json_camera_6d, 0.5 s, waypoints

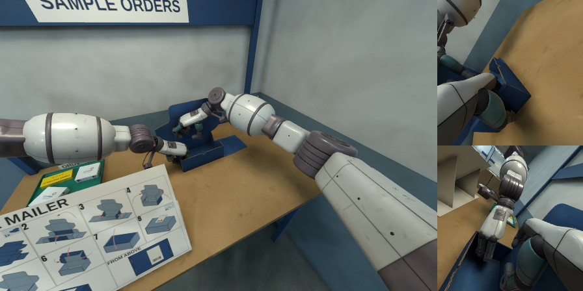R -160 -37 738, -29 71 64, -92 -3 -38, 25, tips 24 26 133, 25 90 135, 9 55 93. L -204 78 749, -14 52 84, -92 26 -31, 3, tips 22 -49 152, 30 -72 154, 6 -71 153. Base. Head 3 40. Camera 567, 0 -77 -64
{"right": {"position": [-0.160, -0.037, 0.738], "rotation": [0.251, 0.702, -0.666, -0.925, -0.030, -0.380], "gripper": 0.025, "thumb": [0.024, 0.026, 0.133], "index": [0.025, 0.090, 0.135], "middle": [0.009, 0.055, 0.093]}, "left": {"position": [-0.204, 0.078, 0.749], "rotation": [0.379, 0.815, -0.439, -0.915, 0.260, -0.307], "gripper": 0.003, "thumb": [0.022, -0.049, 0.152], "index": [0.030, -0.072, 0.154], "middle": [0.006, -0.071, 0.153]}, "base": [0.000, 0.000, 0.000], "head": [0.051, 0.698]}

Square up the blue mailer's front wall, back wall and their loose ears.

{"right": {"position": [-0.191, -0.012, 0.751], "rotation": [0.338, 0.722, -0.604, -0.895, 0.047, -0.444], "gripper": 0.027, "thumb": [0.024, 0.026, 0.133], "index": [0.025, 0.091, 0.135], "middle": [0.009, 0.055, 0.093]}, "left": {"position": [-0.204, 0.078, 0.749], "rotation": [0.377, 0.816, -0.438, -0.916, 0.259, -0.307], "gripper": 0.000, "thumb": [0.023, -0.076, 0.141], "index": [0.029, -0.055, 0.147], "middle": [0.006, -0.062, 0.148]}, "base": [0.000, 0.000, 0.000], "head": [0.051, 0.698]}
